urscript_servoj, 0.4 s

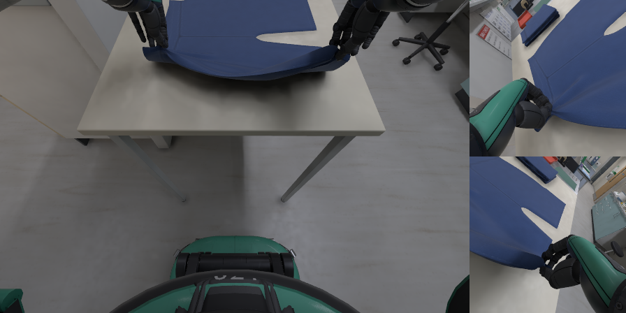R joints 119 68 -95 123 68 -74 59, 525 -211 111, 0 0 -100, 100 0 0, 1, tips 18 42 123, 27 57 125, 5 59 126, -13 52 122, -28 53 110. L joints 94 50 -74 106 56 -78 55, 600 167 73, 0 1 -100, -100 0 0, 0, tips 16 -55 118, 17 -60 125, 5 -54 123, -12 -54 121, -28 -56 109. Torso joints 158. Base. Head 0 50. Camera 174 0 356, 44 0 -90, 0 -100 0
servoj([2.0723, 1.1828, -1.6642, 2.1551, 1.1897, -1.2838, 1.0368]) # right
rq_move(252) # right
set_thumb([0.018, 0.042, 0.123]) # right
set_index([0.027, 0.057, 0.125]) # right
set_middle([0.005, 0.059, 0.126]) # right
set_ring([-0.013, 0.052, 0.122]) # right
set_little([-0.028, 0.053, 0.110]) # right
servoj([1.6341, 0.8804, -1.2941, 1.8541, 0.9752, -1.3615, 0.9600]) # left
rq_move(255) # left
set_thumb([0.016, -0.055, 0.118]) # left
set_index([0.017, -0.060, 0.125]) # left
set_middle([0.005, -0.054, 0.123]) # left
set_ring([-0.012, -0.054, 0.121]) # left
set_little([-0.028, -0.056, 0.109]) # left
set_torso([0.158])
set_base([0.000, 0.000, 0.0000])
set_head([0.0003, 0.8722])

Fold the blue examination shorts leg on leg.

servoj([2.1088, 1.1115, -1.6382, 2.0343, 1.2606, -1.3092, 0.9700]) # right
rq_move(255) # right
set_thumb([0.021, 0.077, 0.102]) # right
set_index([0.019, 0.037, 0.115]) # right
set_middle([0.005, 0.045, 0.119]) # right
set_ring([-0.013, 0.053, 0.121]) # right
set_little([-0.028, 0.054, 0.110]) # right
servoj([1.6577, 0.8541, -1.2789, 1.8086, 0.9961, -1.3775, 0.9292]) # left
set_thumb([0.021, -0.077, 0.103]) # left
set_index([0.020, -0.038, 0.115]) # left
set_middle([0.005, -0.047, 0.120]) # left
set_ring([-0.012, -0.055, 0.121]) # left
set_base([0.000, 0.000, 0.0001])
set_head([0.0009, 0.8697])
